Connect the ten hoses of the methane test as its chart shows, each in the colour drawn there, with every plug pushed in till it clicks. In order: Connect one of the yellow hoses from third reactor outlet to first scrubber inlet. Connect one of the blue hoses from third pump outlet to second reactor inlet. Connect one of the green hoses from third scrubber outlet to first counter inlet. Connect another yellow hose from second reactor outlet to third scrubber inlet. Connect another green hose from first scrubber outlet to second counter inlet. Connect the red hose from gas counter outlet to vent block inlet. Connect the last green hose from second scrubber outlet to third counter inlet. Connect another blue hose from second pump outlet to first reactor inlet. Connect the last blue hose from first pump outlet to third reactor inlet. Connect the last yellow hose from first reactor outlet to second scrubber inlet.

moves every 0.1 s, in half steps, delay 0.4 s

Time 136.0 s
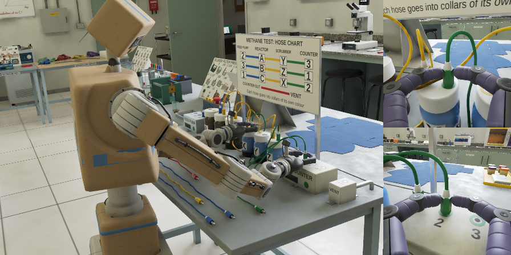C516 R590633599570499572572500430016t500482631i500515631e514610505 L553623669576500565565500424016t500518630i500486631e448629637

hold
hold
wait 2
R498496499 L496498499
R495496495 L493498496
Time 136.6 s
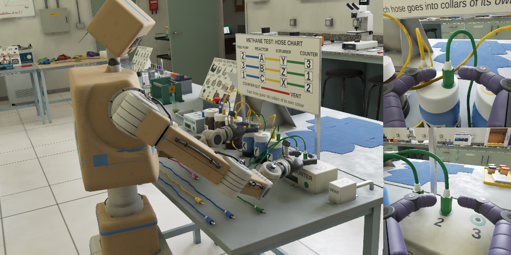C516 R590633599570500572572500430026t500478630i500521631e514610505 L553624669576500565565500424027t500522630i500478631e448629637

R489496490 L487496491
R481496484 L482494486
R475494476 L474494480e489506497
R468492467498498501500 L464494472500502500500e479510497
R465490464496496499500 L461492471502506501500e468512504
R467490463491494498500 L462494473505514505500
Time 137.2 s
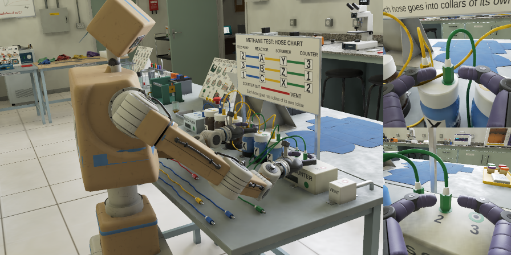C516 R589633597570500572572500430026t500478630i500521631e514610504 L551623668576500565565500424027t500522630i500479631e447629636

R475490467487490499500 L468496482508522508500
R482486470483488498500 L474496486511528510500
R484486473479486499500 L477496492513532511500
R484486473479484499500 L477498492513534511500
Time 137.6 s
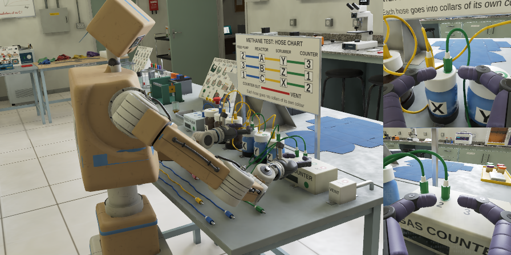C516 R582632590569502573573498432026t500478630i500521631e514609493 L544623662578500562562502422027t500522630i500479631e442632636

R484488473479484499500 L477498492511534511500
R486488473479486499500 L480496493511534511500
R486488473479486499500e510452468 L480496493511534511500
R486486473479486499500 L480496493512534513500
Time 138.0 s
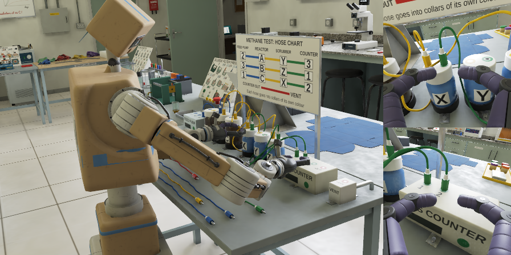C516 R578630584562512578579489439026t500478630i500521631e516603482 L539622659590503544543514411027t500522630i500479631e430634648

R486486473479486499500 L479496491512534513500e475444600
R484488473479484499500 L479496491513534511500e479434601
R485488475479486499500 L480498493511534511500e483428591
R486486473479486499500 L480496493511534511500
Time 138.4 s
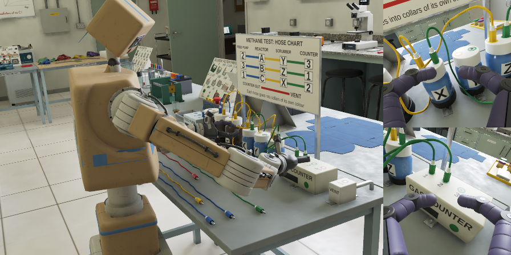C516 R575629578554524581584480450026t500478630i500521631e517593473 L535623656597509521518525405027t500522630i500479631e421630666

R486486471479486499500 L480496493512534513500
R486488473479486499500 L481494493512536513500
R486488473479486499500 L481494493512536513500
R484488473479486499500 L481496491512534513500
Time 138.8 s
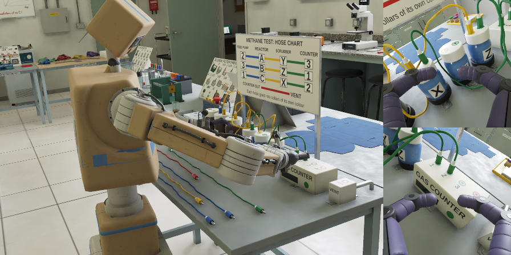C516 R572627572546536581588472463026t500478630i500521631e518584466 L531623653599517498492534406027t500522630i500479631e415617686

R484486473479486499500 L481496491512534513500
R487486475479486499500 L483494492510534514500
R487488476479486499500 L483494492510534514500
R487492476478486502500 L484496494512532515500
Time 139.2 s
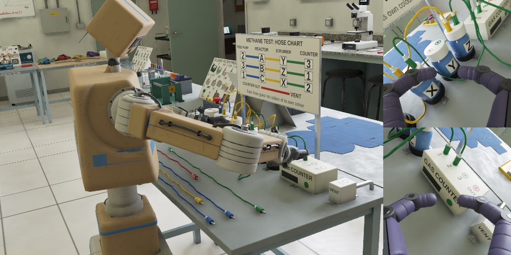C516 R569625566538548579591467477026t500478630i500521631e517576462 L526623651593528476466541416027t500522630i500479631e414601699

R489496480476488504500 L487500497515526519500
R490502486474490505500 L488504501518520522500
R491508490472492505500 L489506505519514526500
R494510491473494507500e525468539 L490510509520508530500
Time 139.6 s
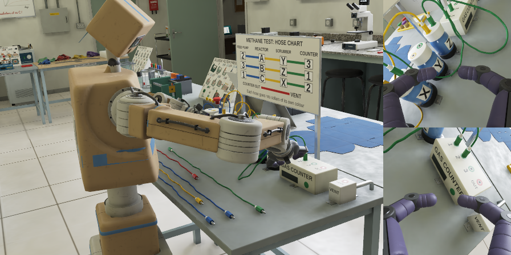C516 R566623560530560574593464492026t500478630i500521631e517570461 L522623648581539457443543430027t500522630i500479631e415591704

R494512493471496508500 L490512511523506531500
R496512493471496508500 L490512509525506531500
R494514493471494508500 L492512508525506531500
R495514495471496508500 L492512508524506529500e576470482
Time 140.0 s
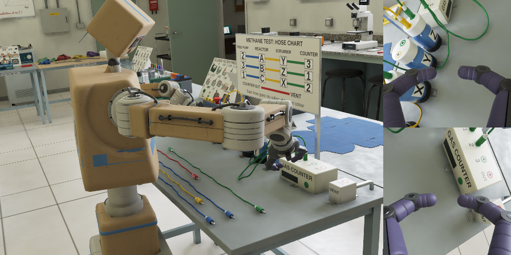C516 R564625557523574563594467505026t500478630i500521631e520564464 L520625649567558454427540445027t500522630i500479631e422586706

R495514495471496508500 L492512508524506529500e575460480
R494514493473494507500 L492514508525506531500e575452478
R494514493473494507500 L491514506525506531500e574448474
R495512495471496508500 L492512508525506531500e570444469
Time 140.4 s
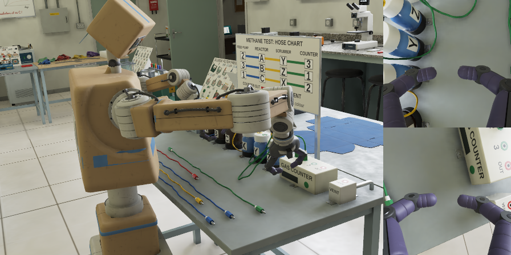C516 R563629555515587547596475515026t500478630i500521631e524558474 L518629652550579463417532455027t500522630i500479631e435583704

R492516494471496508500 L490512509524504529500e567450463
R493514496471494506500 L491512506524506529500e565446456
R495512495472496505500 L491514506524506527500e566448451
R495512495477496506500 L494512508521504523500e555456452
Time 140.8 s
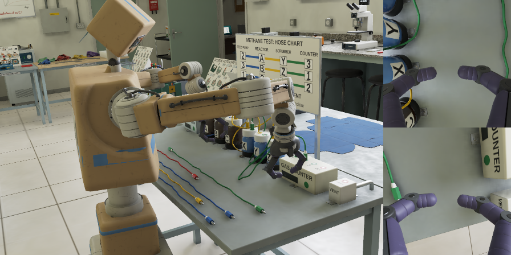C516 R562633553508596528596485523026t500478630i500521631e528554487 L516633654529593477409520463027t500522630i500479631e450573700

R495510495481496505500 L493508506517502518500e542470456
R495504497488498503500 L494502502512502513500e532480466
R495500497494500500500 L496500499
L498498499502500501500
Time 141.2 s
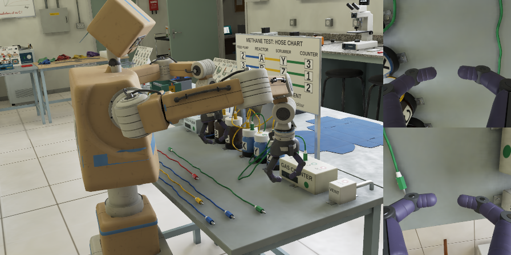C516 R561637552502600508596495528026t500478630i500521631e529551502 L514637657509599493405506469027t500522630i500479631e463562692

hold
hold
hold
hold
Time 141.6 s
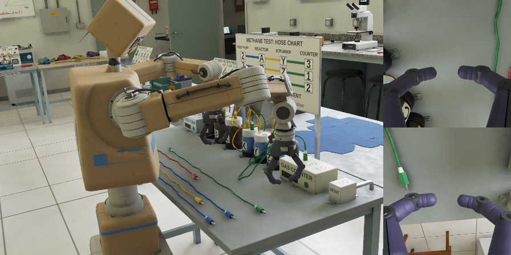C516 R561638551500600501596500530026t500478630i500521631e529552510 L513638658500600499404500471027t500522630i500479631e469557685

R498498499
R497500497 L497500497
L499500496
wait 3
B499501500
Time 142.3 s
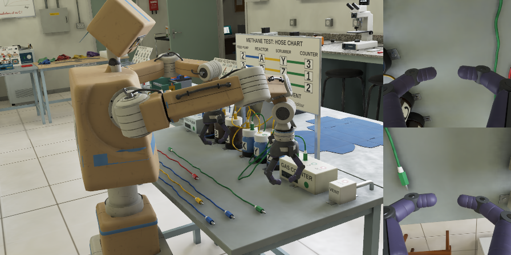C516 R561639551500600500596499530026t500478630i500521631e529552510 L513639658500600500404500471027t500522630i500479631e469557685

B495507502
B490515504
B485523506
R493494504498500501500 B481529508
B476536509
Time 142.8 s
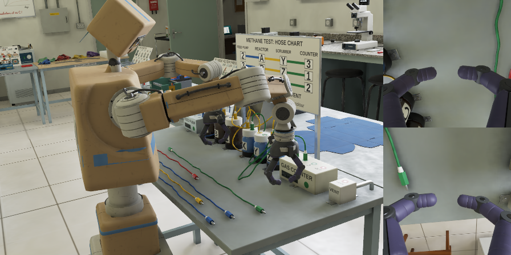C516 R561639551500600500596500530026t500478630i500521631e529552510 L513639658500600500404500471027t500522630i500479631e469557685

B473541511
B470546513
B467549513
B466551513
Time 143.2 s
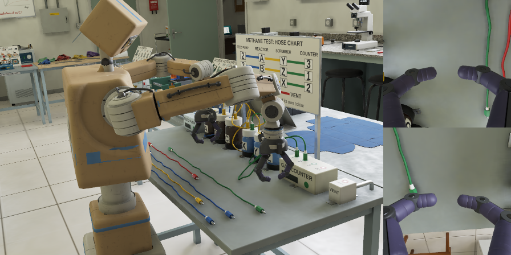C516 R552639560500600500595500531026t500478630i500521631e521552519 L502638666500600500405500469027t500522630i500479631e458557693

B466551514
B466551514
B467550514
B468548513
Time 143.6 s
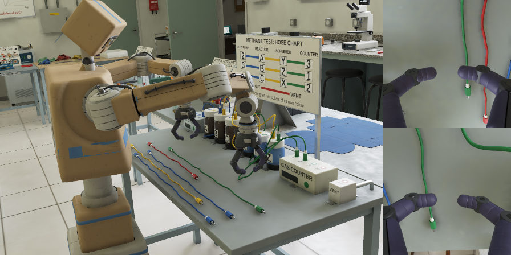C516 R534639580500600500594500535026t500478630i500521631e504552538 L480639684500600500406500465027t500522630i500479631e435557708

B471544512
B475538510
B480531508
B485524506
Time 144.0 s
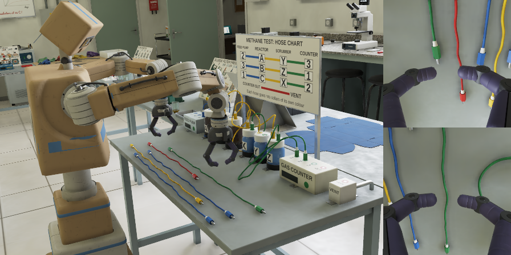C516 R512639601500600500592500539026t500478630i500521631e485552557 L455639702500600500408500461027t500522630i500479631e409557725

B489517505
B494509503
hold
hold
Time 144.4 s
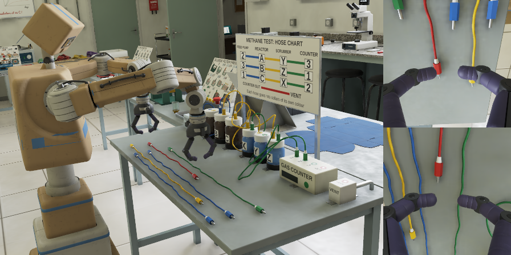C516 R495638616500600500591500542026t500478630i500521631e469552572 L434639716501600500409500459027t500522630i500479631e388557737

hold
hold
hold
hold
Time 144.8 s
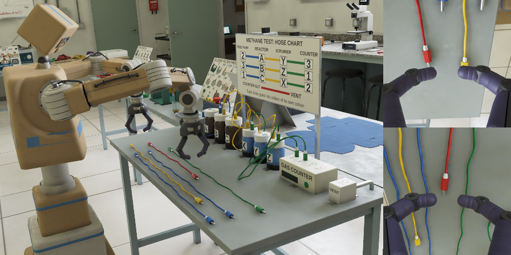C516 R490638620500600500591500542026t500478630i500521631e465552576 L428639719500600500409500458027t500522630i500479631e382557740

hold
R497504497 L502504501
R495512497500502500500 L509514504e512500491
R495524497500504500500 L519526507500498500500e519498485
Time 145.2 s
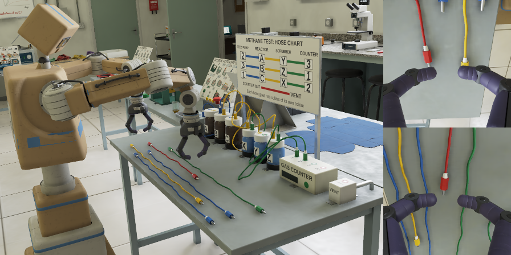C516 R491638620500600500591500542026t500478630i500521631e465552576 L429639719500600500409500458027t500522630i500479631e382557740

R495536497500506500500 L525536510500496500500e527498478
R495542495500508500500 L528542513500496500500e530504473
R495542497501506498500 L528542513501496498500
R495540497501504498500 L519540509
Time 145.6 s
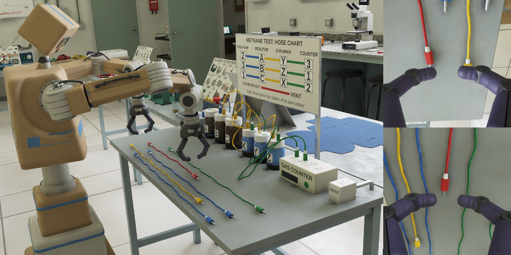C516 R490641620500600500591500541026t500478630i500521631e465553576 L430641720500600500409500458027t500522630i500479631e383557740

R495530497 L512532505
R495524497 L502526501
R498518499500500500500 L498518501
R498514499 L498514499
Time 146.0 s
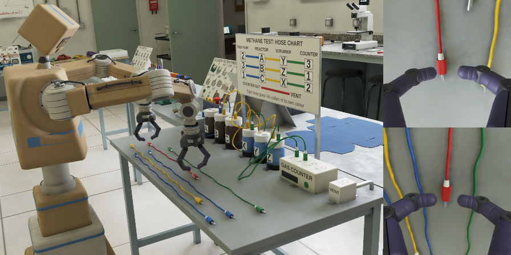C516 R490650620500600500593500537026t500478630i500521631e465559576 L437651723500600500411500455027t500522630i500479631e388559734

R498508499 L498508499
hold
hold
hold
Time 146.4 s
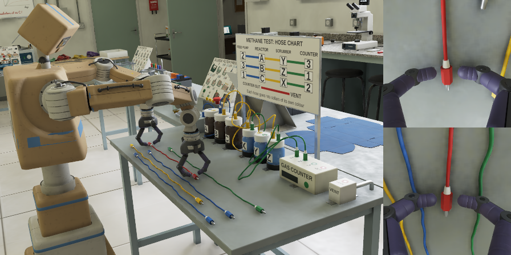C516 R490656620500600500593500536026t500478630i500521631e466563577 L438657724500600500411500455027t500522630i500479631e390563733

hold
hold
R496496501 L496496501
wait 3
Rt500505500i500495500 Lt500494500i500506500
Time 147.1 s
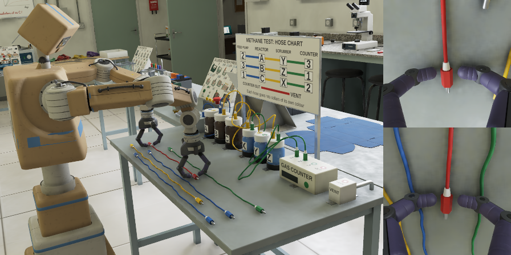C516 R490657620500600500593500536026t500478630i500521631e465564577 L438658724500600500411500455027t500522630i500479631e390564733

hold
Ri500495500
Rt500503500i500495500 Lt500497500i500506500
Ri500495500 Li500506500
Rt500503500i500495500 Lt500498500
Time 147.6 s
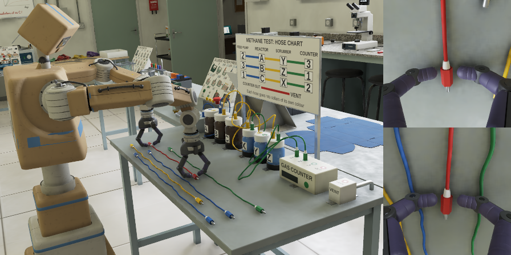C516 R490657620500600500593500536022t500481630i500519631e465564577 L438657724500600500411500455022t500519630i500481631e390564733

Rt500503500i500495500 Lt500499498i500505497
Rt500504500i500495500 Lt500492494i500515490
Rt500502498i500495497 Lt500486489i500523482
R498498499i500495496 Lt500488492i500519487
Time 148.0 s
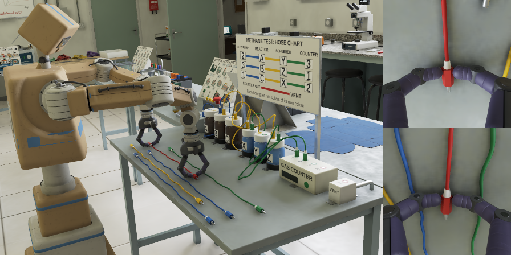C516 R490657620500600500593500536012t500485630i500513631e465564577 L438657724500600500411500455012t500515631i500487632e390564733

Rt500504497i500493496 Lt500487493i500519489
Li500519488
Rt500505498i500493497 Lt500486492i500520488
Rt500505497i500492496 Lt500486491i500521486
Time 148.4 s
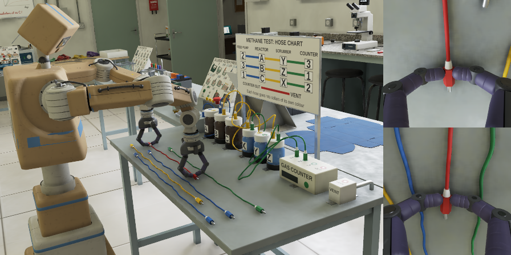C516 R490657620500600500593500536009t500486630i500511631e465563577 L438657724500600500411500455008t500514629i500490629e390564733

Rt500506497i500491495
Lt500485490i500522485
R498494501t500507496i500489494 L498496499
R496490501502500499500 L497490497t500484489i500523483
R495482503506502498500t500508496i500488493 L498480494497498497500
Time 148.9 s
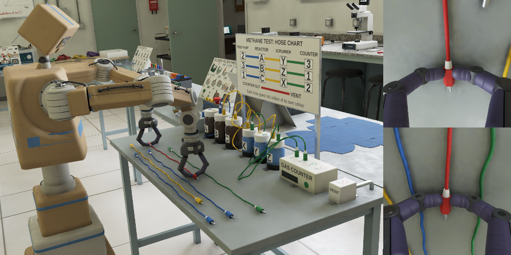C516 R490657620500600500593500536008t500486630i500511631e465564577 L438657724500600500411500455008t500514629i500490630e390564733

R495470505510502497500 L501468489495498491500t500483488i500524482
R496462507515504496500t500509495i500486492 L505460486492498486500
R498458507521506494500 L505456486489498480500
R502458506527506493500t500510494i500485491 L506456484486498477500
R506460507531506492500i500484490 L508460483482496472500
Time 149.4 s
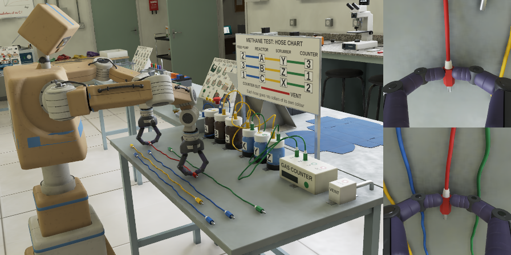C516 R489654621501600503593498536008t500486630i500511631e466563576 L438655723502600499411501454008t500514630i500490630e389563734

R507464504533508491500 L510464485482496470500
R507466504535510491500t500511493i500482489e496508422 L511464487482496470500
R507466504537508490500e492508423 L510464485481496468500e447510533
R507464504537508490500t500512492i500481488 L510466483481496468500
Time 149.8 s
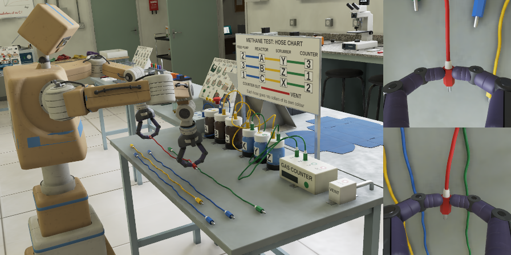C516 R490646623507598520594487530008t500486630i500511631e468560563 L440646720518598490413511452008t500514630i500490630e380560742

R509464504537508490500 L510466483481498468500
R509468504535508493500t500513491i500480486 L510468485481498468500
R508468506535508491500 L511466487479496468500
R508468506537508490500t500514491i500479486 L510468485479496468500
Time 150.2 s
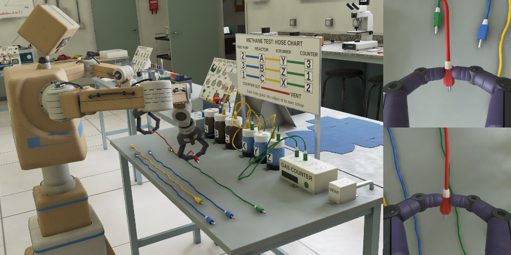C516 R492638625516589544595473519008t500486630i500511631e467561546 L444638716541589478419524447008t500514630i500490630e367562750

R508466506537508490500i500478485 L510468485481496468500
R507468504535508491500t500515490i500477484 L510468485483496467500
R510468506535508491500 L510468483482496470500
R510470506535510491500t500516489i500476482 L511470480480494472500
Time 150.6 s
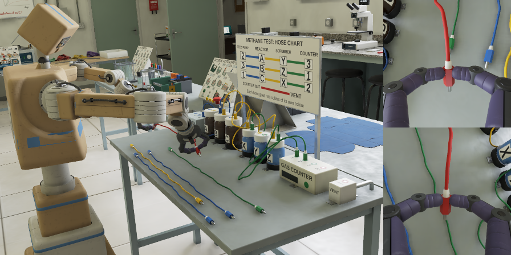C516 R495631627525573564593464505008t500486630i500511631e463565532 L447631713561573468428534440008t500514630i500490630e355566755

R511472503533516493500 L517470477480488472500
R515474500530520496500 L519474472481482476500
R516478498529522499500t500517488i500475480 L520478466480480480500e516532491
R518480497527526499500 L523480463479476483500e526534489
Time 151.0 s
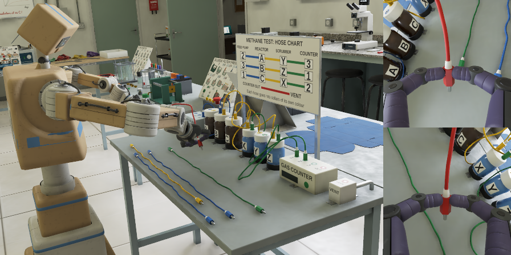C516 R498624629534552578590458488007t500487630i500510631e458571523 L450624709576553462438541433007t500514630i500490630e347572757

R518480497527528501500i500473479 L525480460479474485500
R518480499527528501500e502526514 L524480458479474485500
R518480499525526502500 L524480458479474485500
R518480499525528502500 L525480460477474483500
